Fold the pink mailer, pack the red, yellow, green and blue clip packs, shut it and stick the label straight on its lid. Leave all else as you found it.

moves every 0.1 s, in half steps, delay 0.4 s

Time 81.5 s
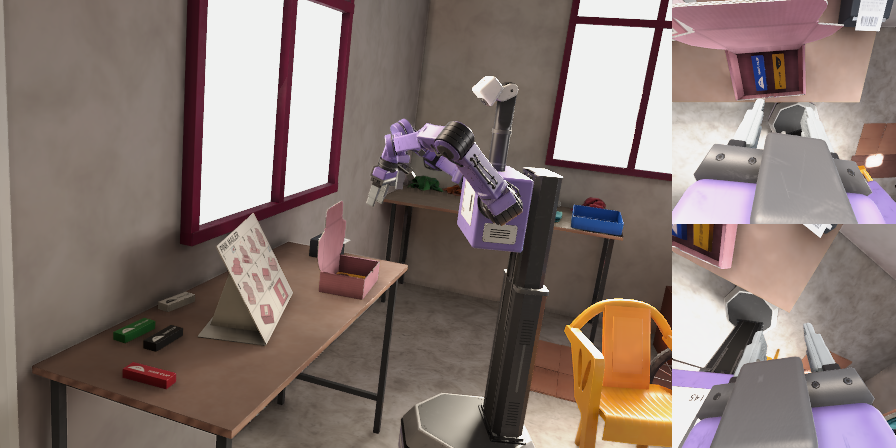C514 R567599842500600500467500594054e612574906 L544604775479597515550498587054e591536692

L500500497 B504500565
B505500570
B505500575
B505500579
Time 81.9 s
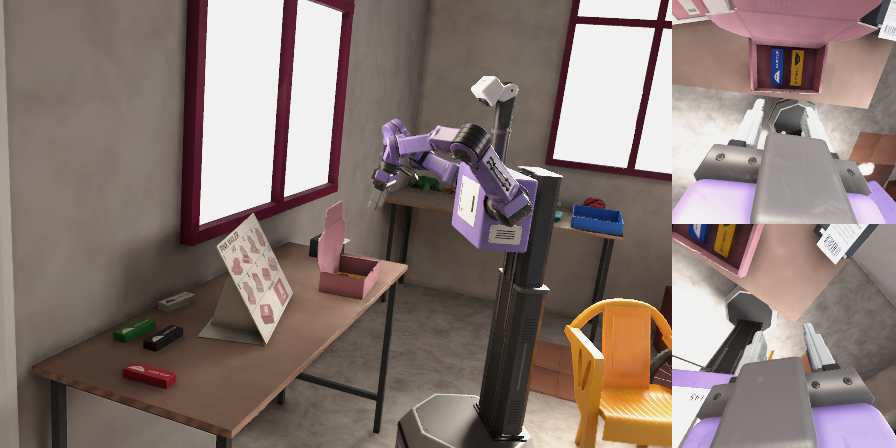C514 R557599827500600500454500589054e593574897 L544604758477597512537498593054e603536683

L501498498 B505500582
R501498498 B506500584
B506500586
L501500498 B506500586
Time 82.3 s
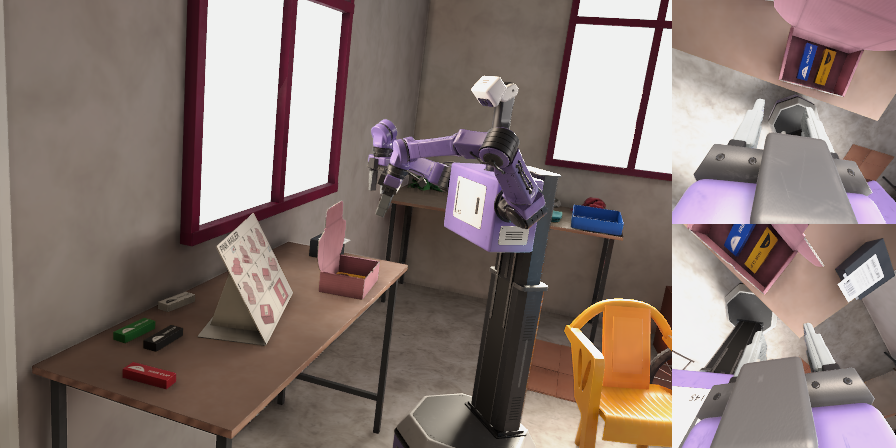C514 R546599804500600500436500577054e566574880 L549604733475597506516498599054e623536673

B505500585
B505500584
B505500581
B505500578
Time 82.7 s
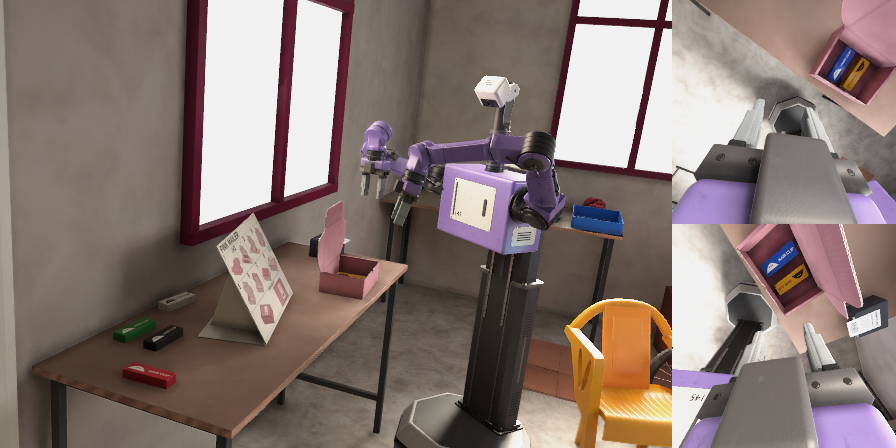C514 R541599779500600500421500561054e547574861 L559604710474597501494497600054e641536668

B505500573
B505500568
B505500562
R499500502 B504500555
